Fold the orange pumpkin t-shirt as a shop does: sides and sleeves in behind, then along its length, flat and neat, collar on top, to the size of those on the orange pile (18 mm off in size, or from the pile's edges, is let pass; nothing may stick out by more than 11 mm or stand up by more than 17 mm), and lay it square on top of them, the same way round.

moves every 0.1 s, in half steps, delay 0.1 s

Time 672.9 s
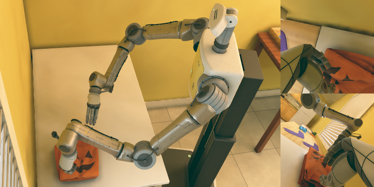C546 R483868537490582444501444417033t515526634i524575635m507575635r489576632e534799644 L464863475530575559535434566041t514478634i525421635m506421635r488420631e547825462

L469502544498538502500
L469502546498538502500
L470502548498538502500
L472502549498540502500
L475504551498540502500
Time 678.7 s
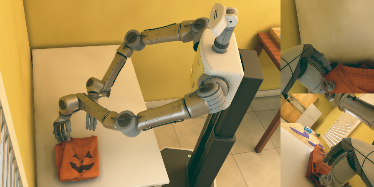C546 R483878536494582444506444417033t515526634i524575635m507575635r489576632e534803635 L450884517521578441563443447029t515472634i525429635m506426635r489426631e528809490

L504504499m500505500r500505500
Lt500497500i500503500m500505500r500505500
L504502499t500497500m500505500r500505500
Li500501501m500505500r500505500
L504502499t500497500i501501501m500505500r500505500
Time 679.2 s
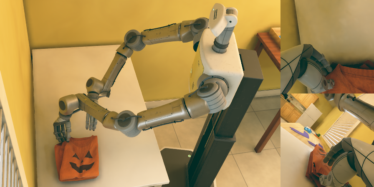C546 R483878536494582444506444417033t515526634i524575635m507575635r489576632e534803635 L450885517521578441563443447017t516468634i524435634m506434635r489433631e528809491

Lt500497500i501501501m500505500r500505500
L503502497t500497500i501502501m500505500r500505500
L502502500t500497501i500502501m500505500r500505500
L502502500t501497501i500502501m500505500r500505500
L504502499t501496500i500502501m500505500r500505500
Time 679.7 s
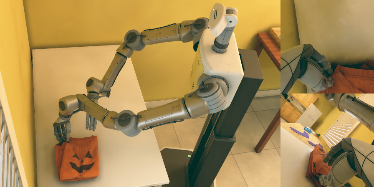C546 R483878536494582444506444417033t515526634i524575635m507575635r489576632e534803635 L450885517521578441563443447006t516464634i525441635m506442635r489441631e528809492

Lt501494500i500503501m500505500r500505500
Lt501494500i501503501m500505500r500504500
Lt501494500i501503500r500503500
Lt501493499i500503499
Lt501492499
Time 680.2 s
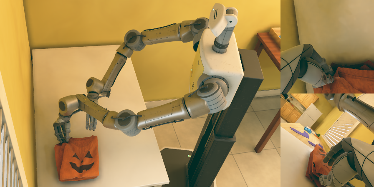C546 R483878536494582444506444417033t515526634i524575635m507575635r489576632e534803635 L450886517521578441563443447000t517458635i525447635m506448636r489448632e528809492

Lt501493498m500502499
Lt502483494i498507497m500505497
Lt502479491i497510496m499506496
Lt502480492
Lt502478490i497512495m499506496
Lt503474488i496514493m500507496
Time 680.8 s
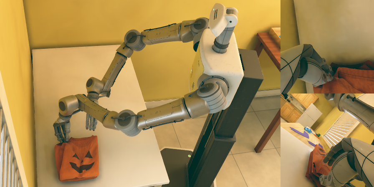C546 R483878536494582444506444417033t515526634i524575635m507575635r489576632e534803635 L450886517521578441563443447000t518454635i525447635m506450635r489449632e528809492

Lt503472487i495515493m500507496
Lt504470485i494516492m500508495
Lt504467483i493517492m499509495
Lt504466482
Lt504465481i493521490m497509495
R502498500 Lt504465481
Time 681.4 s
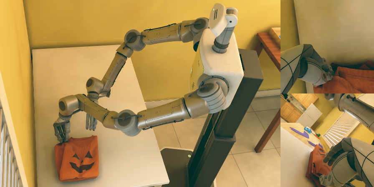C546 R483878536494582444506444417033t515526634i524575635m507575635r489576632e534803635 L450886517521578441563443447000t518452634i525446636m508451634r489449632e528809492

Lt504465481i494522489
Lt505465480
L502494500t505465480
L502490500t504465480
L502484498500500498500t504465481
L500480498t503471485i494519491m498507496
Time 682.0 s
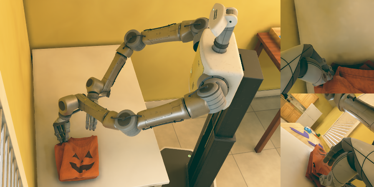C546 R483878536494582444506444417033t515526634i524575635m507575635r489576632e534803635 L449885517522578441563443447000t518452634i526446636m508451634r489449632e528809492

L498478498t502479491i496514494m498505498
L496480499t502482493i496512495m498504498
L491486498t502478490i495514494m498505497
L489488498t503475488i494516493m499506496
L491490498t503472486i493518492m499507496
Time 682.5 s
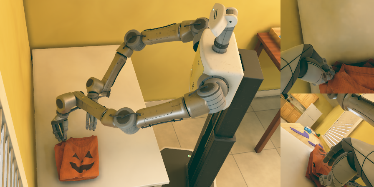C546 R483878536494582444506444417033t515526634i524575635m507575635r489576632e534803635 L447881516522578441562442447000t518451634i528447635m506451634r489449632e526807493

L495492497t499503501i497500500m500496501r500498500
L500496498i499500500m500494502r500496500
Li499500500
Lt500502500
Lt500501499m500497500
Li500501499m500497500
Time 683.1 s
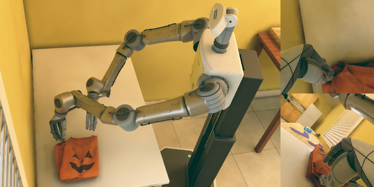C546 R483878536494582444506444417033t515526634i524575635m507575635r489576632e534803635 L445880516522578441562442447000t518453634i525444636m506448635r489445631e525805496

Lt500498499i500502499m500499500
Lt501496499i500502499
Lm500501500
L506498499i500499500
L507498496t501496499
Lt501497499
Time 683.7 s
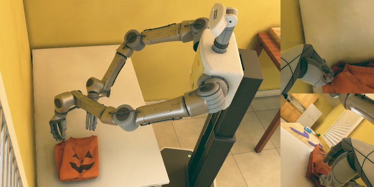C546 R483878536494582444506444417033t515526634i524575635m507575635r489576632e534803635 L445880516522578441562442447000t518456634i525447635m506446635r489445632e525805495

hold
L504496499i500498500
hold
Li501498500
Lt501497498
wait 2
L507494494502496502500t500498499i501494501m501500500r500499500
